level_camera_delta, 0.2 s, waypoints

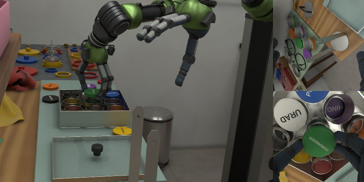R -109 358 1132, 1 100 -1, 83 -2 -56, 50, tips 0 -34 145, 12 34 146, -12 33 146. L 70 171 782, -54 72 -43, 57 69 44, 126, tips 0 75 145, 12 -74 147, -12 -74 147. Base. Camera 457, 2 30 95, 100 -7 0

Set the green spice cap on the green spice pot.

R498526501500500500485t500514497i500489498m500489498 L500500501500501500500 B500500500
